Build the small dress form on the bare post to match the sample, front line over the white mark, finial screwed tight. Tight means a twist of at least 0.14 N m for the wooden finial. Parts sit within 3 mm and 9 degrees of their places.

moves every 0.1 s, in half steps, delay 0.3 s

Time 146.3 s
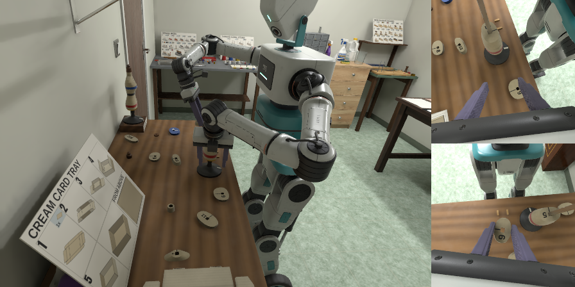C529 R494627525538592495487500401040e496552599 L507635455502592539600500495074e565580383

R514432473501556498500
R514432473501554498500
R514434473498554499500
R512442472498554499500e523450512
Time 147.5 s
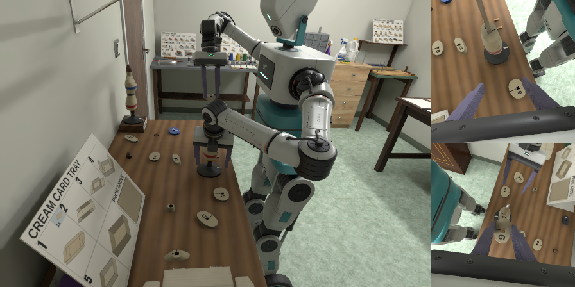C529 R502590508509592462403500477040e507526607 L507635455502592539600500495093e565579383

R503500483
R507500465500498500500
R507502449502496501500
R509504442500496500500e488486442
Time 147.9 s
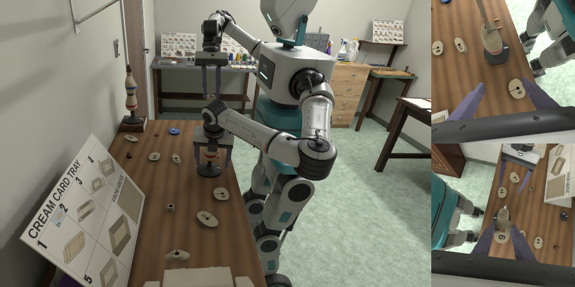C529 R502589507507592461401500483040e508525607 L507635455502592539600500495093e565579383

R509506445
R508508456499498502500
R504508470
R501508482
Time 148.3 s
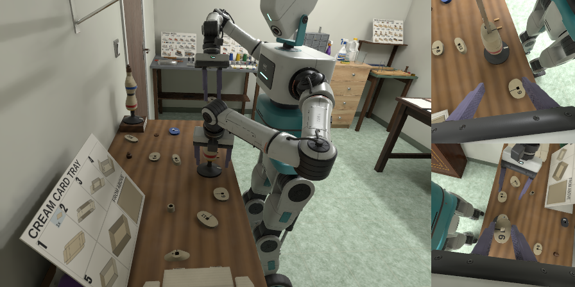C529 R503590497508592462402501480040e505523597 L507635455502592539600500495093e565579383

R501512494
R500518500
R500524500
R500528500
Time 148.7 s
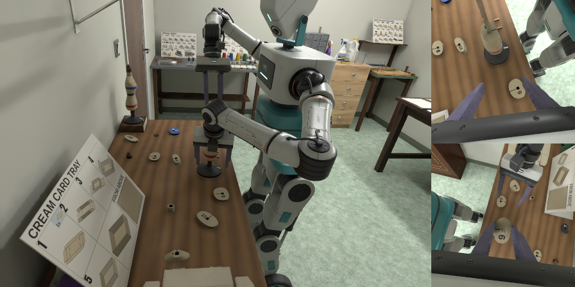C529 R504592489508592462402500479040e503523590 L507635455502592539600500495093e565579383

R500526500
R500520500
R502514501
R502510501
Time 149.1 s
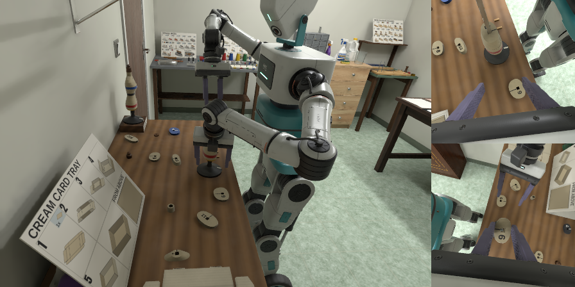C529 R504596489508592462402500480040e502524589 L507635455502592539600500495093e565579383

R500506500
hold
hold
R496504502
